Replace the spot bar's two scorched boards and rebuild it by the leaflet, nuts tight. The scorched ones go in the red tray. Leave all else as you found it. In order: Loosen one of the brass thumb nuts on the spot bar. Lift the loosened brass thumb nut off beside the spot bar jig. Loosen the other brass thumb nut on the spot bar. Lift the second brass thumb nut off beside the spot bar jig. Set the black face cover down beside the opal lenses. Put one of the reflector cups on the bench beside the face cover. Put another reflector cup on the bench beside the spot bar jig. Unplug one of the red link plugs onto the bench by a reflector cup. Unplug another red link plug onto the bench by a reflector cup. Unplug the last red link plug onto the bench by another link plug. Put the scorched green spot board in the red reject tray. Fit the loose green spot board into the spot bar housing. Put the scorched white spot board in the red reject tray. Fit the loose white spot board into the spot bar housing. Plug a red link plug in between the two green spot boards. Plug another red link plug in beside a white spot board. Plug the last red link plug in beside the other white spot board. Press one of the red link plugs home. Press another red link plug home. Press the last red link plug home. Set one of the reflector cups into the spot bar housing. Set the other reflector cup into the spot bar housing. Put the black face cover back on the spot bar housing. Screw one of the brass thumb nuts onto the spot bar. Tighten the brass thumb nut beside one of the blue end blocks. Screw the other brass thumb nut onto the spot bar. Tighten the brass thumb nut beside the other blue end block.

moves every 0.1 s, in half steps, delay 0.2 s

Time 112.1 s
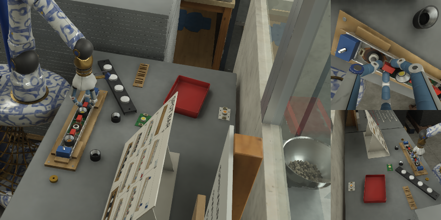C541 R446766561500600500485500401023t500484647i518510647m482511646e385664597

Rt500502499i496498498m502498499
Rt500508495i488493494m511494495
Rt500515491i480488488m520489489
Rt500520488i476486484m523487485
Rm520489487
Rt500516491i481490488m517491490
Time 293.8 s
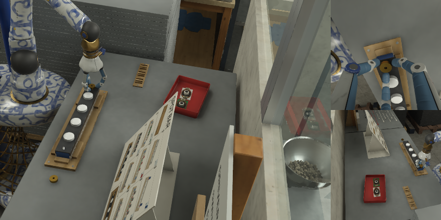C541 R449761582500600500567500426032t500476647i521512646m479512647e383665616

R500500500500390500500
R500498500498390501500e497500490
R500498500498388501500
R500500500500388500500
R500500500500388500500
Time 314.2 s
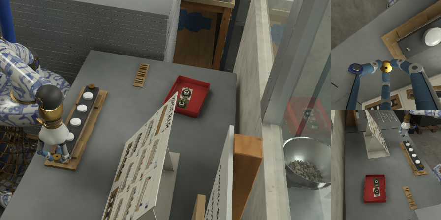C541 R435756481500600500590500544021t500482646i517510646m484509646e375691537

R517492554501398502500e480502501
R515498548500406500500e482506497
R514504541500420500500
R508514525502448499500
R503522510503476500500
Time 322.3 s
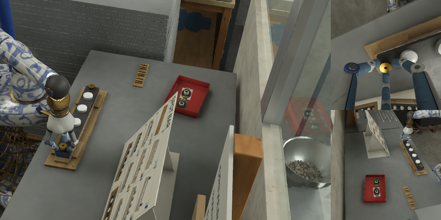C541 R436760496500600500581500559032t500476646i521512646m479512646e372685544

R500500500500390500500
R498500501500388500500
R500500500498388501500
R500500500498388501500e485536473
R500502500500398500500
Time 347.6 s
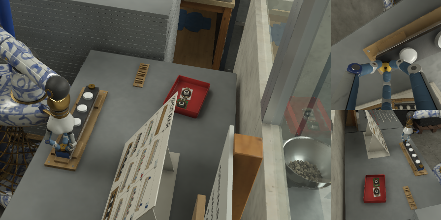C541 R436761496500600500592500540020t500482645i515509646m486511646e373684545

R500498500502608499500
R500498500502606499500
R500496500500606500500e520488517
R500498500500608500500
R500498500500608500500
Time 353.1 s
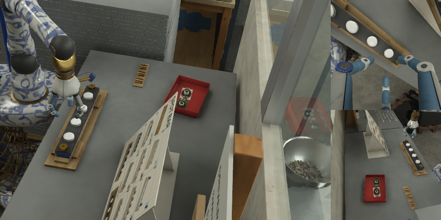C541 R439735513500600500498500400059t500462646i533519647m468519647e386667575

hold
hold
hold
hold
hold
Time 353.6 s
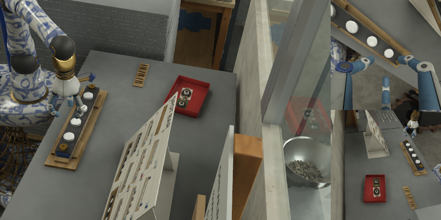C541 R439735513500600500498500400059t500462646i533519647m468519647e386667575

hold
hold
hold
hold
hold
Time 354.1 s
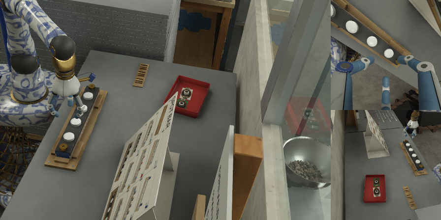C541 R439735513500600500498500400059t500462646i533519647m468519647e386667575

done
